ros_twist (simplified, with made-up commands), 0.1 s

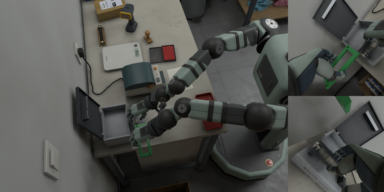R 708 49 73, 21 2 -98, 97 8 21, 31, tips 13 17 104, 18 61 105, 3 61 105, -10 60 102. L 683 191 179, -1 -1 -100, -100 -2 1, 43, tips 13 -13 104, 17 -68 105, 3 -68 105, -11 -67 102. Base. Camera 647 569 1153, 1 -51 -86, -99 11 -8

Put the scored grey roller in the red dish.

right_twist: {linear: {x: -0.007, y: 0.004, z: -0.015}, angular: {x: 0.00, y: 0.00, z: 0.00}}
right_gripper: {position: 0.025}
right_thumb: {thumb_x: 0.001, thumb_y: 0.012, thumb_z: 0.000}
right_index: {index_x: 0.000, index_y: -0.014, index_z: 0.000}
right_middle: {middle_x: 0.000, middle_y: -0.014, middle_z: 0.000}
right_ring: {ring_x: 0.000, ring_y: -0.018, ring_z: 0.000}
left_twist: {linear: {x: 0.000, y: 0.000, z: 0.000}, angular: {x: 0.00, y: 0.00, z: 0.00}}
left_gripper: {position: 0.028}
left_thumb: {thumb_x: 0.000, thumb_y: 0.000, thumb_z: 0.000}
left_index: {index_x: 0.000, index_y: 0.000, index_z: 0.000}
left_middle: {middle_x: 0.000, middle_y: 0.000, middle_z: 0.000}
left_ring: {ring_x: 0.000, ring_y: 0.000, ring_z: 0.000}
cmd_vel: {linear: {x: 0.000, y: 0.000}, angular: {z: 0.00}}
